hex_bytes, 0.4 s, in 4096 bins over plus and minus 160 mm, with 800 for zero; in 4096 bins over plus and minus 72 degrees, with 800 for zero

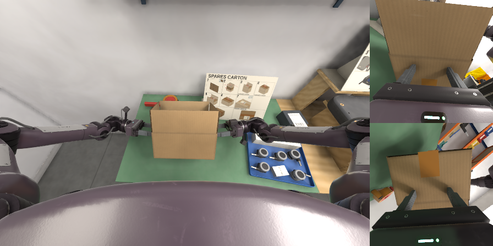R 153 557 306, -99 12 -9, 0 -60 -80, 80. L -160 558 311, 99 14 -10, 1 -59 -81, 80. Base. Head 0 57. Camera 1491, 0 84 54, 100 0 0

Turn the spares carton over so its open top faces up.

8BF7A578E87783A58646777E7A089D8727C4A7B460800800800800800
